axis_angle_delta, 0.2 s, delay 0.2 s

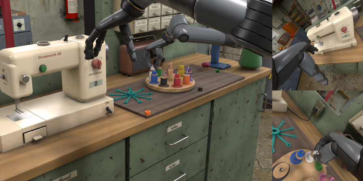R 705 -227 99, 3 0 -100, 100 8 3, 12, tips 16 33 123, 25 61 124, 6 61 124, -14 43 56. L 528 356 295, 0 0 -100, -98 -21 0, 96, tips 17 13 122, 29 -106 123, 6 -107 125, -18 -107 121. Camera -10 1158 538, 47 -82 -34, -86 -50 1

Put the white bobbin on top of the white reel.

right position: 0.0 -0.1 -0.6; gripper: 1.7; thumb: 0.0 -0.2 0.0; index: 0.0 0.3 0.0; middle: 0.0 0.4 0.0; ring: 0.0 0.0 0.0
left position: 0.1 0.0 0.0
